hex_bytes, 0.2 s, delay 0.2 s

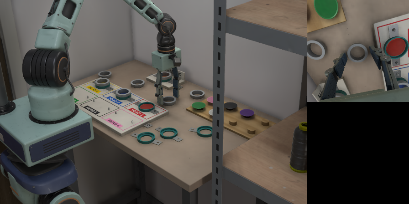R 17 844 1651, 1 100 0, -75 0 -66, 68. Base. Camera 876, -2 47 88, 100 5 0

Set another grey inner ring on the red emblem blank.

80380080A800800800815800800800
